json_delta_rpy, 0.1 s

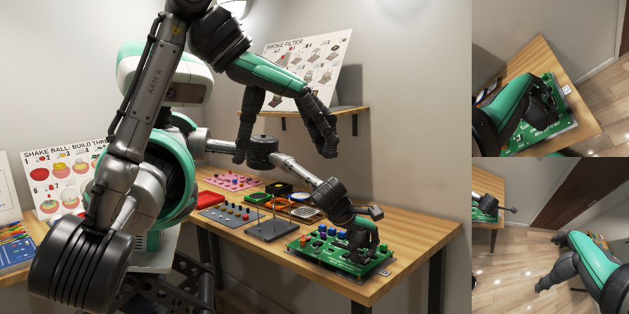R 298 -434 384, 0 -1 -100, 100 0 0, 96, tips 15 -12 123, 21 106 124, 4 106 125, -13 107 122, -28 104 102. L 538 -133 29, 2 -2 -100, -82 -58 0, 6, tips 19 -31 107, 18 -61 107, 7 -45 64, -10 -42 57, -22 -41 52. Base. Camera 216 -901 486, 4 98 -21, 99 -6 -9

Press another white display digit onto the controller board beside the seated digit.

{"left": {"position": {"x": -1.2, "y": 0.1, "z": -2.4}, "grip": 0.00}}
